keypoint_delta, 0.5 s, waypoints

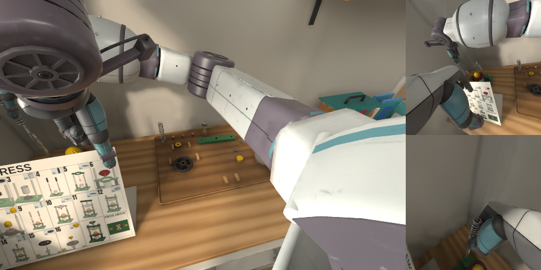R -549 292 442, -26 93 -24, -67 1 75, 6, tips 22 40 153, 24 76 154, 9 56 79. L -209 252 248, 0 100 -1, 79 0 -62, 46, tips 21 -12 153, 21 -103 155, 8 -54 93. Base. Head -52 42. Camera 638, 0 66 75, 100 0 0

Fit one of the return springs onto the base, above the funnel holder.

R500626500497501504504501496t502517495i502484495m500499501 L500500500496501503503501497t500500500i500500500m500500499 B500500500
